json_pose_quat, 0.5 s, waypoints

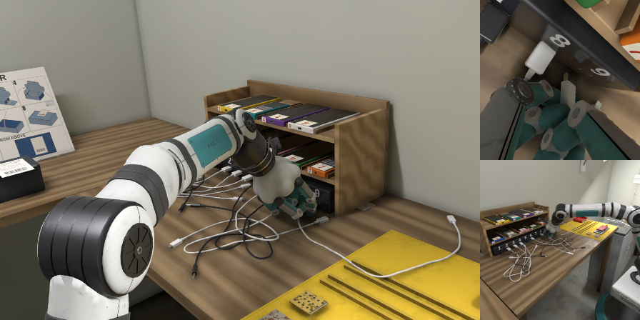R 637 346 10, 58 -4 -81, -14 -99 -5, 9, tips 0 -9 142, -21 7 90, 8 11 147, 14 3 114, 6 -6 117. Base. Camera 103 -381 459, 45 83 -34, 86 -50 -7
{"arm": {"position": [0.637, 0.346, 0.010], "rotation": [0.001, -0.949, 0.073, -0.308], "gripper": 0.009, "thumb": [0.000, -0.009, 0.142], "index": [-0.021, 0.007, 0.090], "middle": [0.008, 0.011, 0.147], "ring": [0.014, 0.003, 0.114], "little": [0.006, -0.006, 0.117]}, "base": [0.000, 0.000, 0.000]}

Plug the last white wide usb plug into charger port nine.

{"arm": {"position": [0.613, 0.349, 0.009], "rotation": [0.000, -0.949, 0.073, -0.307], "gripper": 0.007, "thumb": [0.000, -0.009, 0.141], "index": [-0.020, 0.007, 0.093], "middle": [0.007, 0.009, 0.147], "ring": [0.014, 0.000, 0.112], "little": [0.007, -0.004, 0.115]}}
